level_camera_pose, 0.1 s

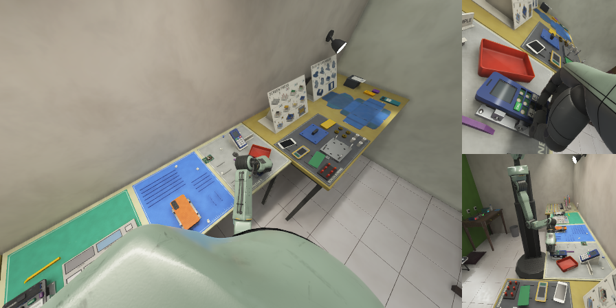R 173 770 492, 9 99 8, 84 -12 54, 5, tips 21 40 125, 24 74 130, 8 53 89, -14 49 80. Base. Head 40 52. Camera 806, 0 78 62, 100 0 0
R543693373509599508584488554005t500500500i500500500m500500500r500500500 B500500500 E500500

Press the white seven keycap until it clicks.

R544697373509599506584489554006t503499508i499500501r500500499
